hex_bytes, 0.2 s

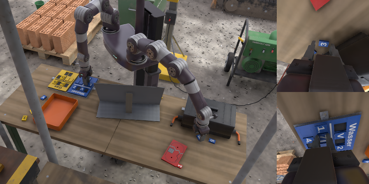R -306 1238 1370, 0 100 1, -30 1 -95, 24. L 417 1229 928, 11 99 9, -31 -5 95, 50. Base. Camera 1270, 3 69 72, 100 -5 0

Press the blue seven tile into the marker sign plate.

8037FC862800800800BF0800800800800800800786800800800
